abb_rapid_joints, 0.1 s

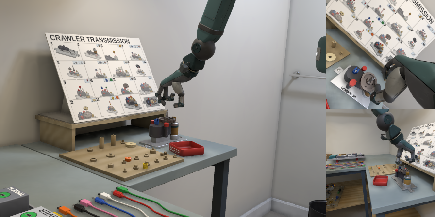R joints 18 54 104 -15 0, 612 -166 119, 0 0 -100, 95 -31 0, 23, tips 17 20 106, 17 74 107, 6 44 74. Torso joints 852. Base. Camera 125 1036 336, 39 -91 -17, -92 -40 5
MoveAbsJ [18.2,54.2,104.2,-15.5,-0.1], vmax, fine, tool0;
g_MoveTo 23.5;
Set_thumb [16.6,20.2,106.3];
Set_index [16.6,73.6,107.2];
Set_middle [6.3,43.9,74.0];
Set_torso [851.6];
Set_base [0.0,0.0,0.0];

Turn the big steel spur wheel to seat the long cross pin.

MoveAbsJ [18.2,54.3,104.4,-16.1,5.0], vmax, fine, tool0;
g_MoveTo 9.4;
Set_thumb [17.6,32.2,106.3];
Set_index [17.6,62.6,107.2];
Set_middle [6.3,43.9,74.1];
